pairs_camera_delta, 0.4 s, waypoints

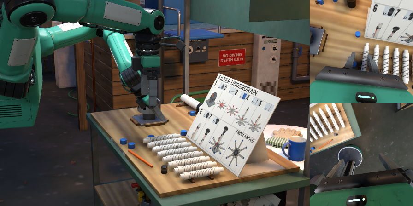R -18 -21 1294, 0 96 28, 20 27 -94, 110. L 20 52 1857, 51 74 44, 37 28 -89, 38. Base. Camera 698, -1 -96 -28

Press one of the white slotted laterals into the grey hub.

R: position x=+0 y=+1 z=+0 rotation rx=+0.1 ry=+0.0 rz=+0.0 | L: position x=-19 y=+58 z=-20 rotation rx=+0.0 ry=+0.7 rz=-1.1 | base forward=+0 left=+0 turn_left=+0.0
